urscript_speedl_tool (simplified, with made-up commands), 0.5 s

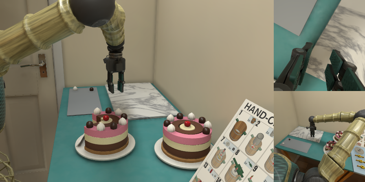R -95 367 1135, 0 100 -1, 90 0 44, 35. Camera 481, 1 32 95, 100 -2 0

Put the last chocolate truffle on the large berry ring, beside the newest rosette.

speedl(in_tool([0.236, -0.012, 0.031, 0.01, 0.00, -0.21]), a=5)
rq_move(176)
